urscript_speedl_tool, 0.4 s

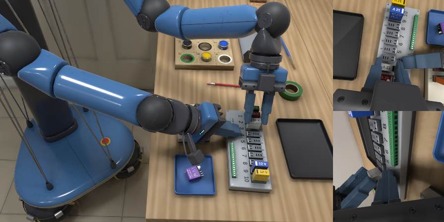R 170 581 428, 86 49 17, -48 87 -7, 0. L 219 550 443, -4 87 -50, -100 0 8, 28. Camera 617, 1 77 64, 100 -1 0

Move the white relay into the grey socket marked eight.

speedl(in_tool([0.000, 0.000, 0.000, 0.00, 0.00, 0.00]), a=5) # right
rq_move(255) # right
speedl(in_tool([0.018, 0.001, -0.032, 0.00, 0.00, 0.00]), a=5) # left
rq_move(255) # left
